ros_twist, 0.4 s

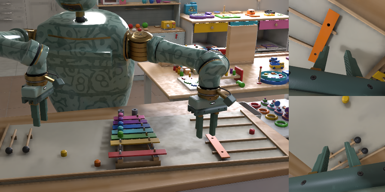R 567 0 959, 0 0 -100, 100 -10 0, 36. L 517 513 931, 0 0 -100, 54 -84 0, 36. Base. Camera 1628 495 1456, -93 -14 -35, -16 99 0

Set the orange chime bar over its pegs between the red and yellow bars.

right_twist: {linear: {x: 0.000, y: 0.000, z: 0.000}, angular: {x: 0.00, y: 0.00, z: 0.00}}
right_gripper: {position: 0.036}
left_twist: {linear: {x: -0.051, y: 0.083, z: -0.035}, angular: {x: -0.01, y: 0.00, z: -0.54}}
left_gripper: {position: 0.036}
cmd_vel: {linear: {x: 0.000, y: 0.000}, angular: {z: 0.000}}
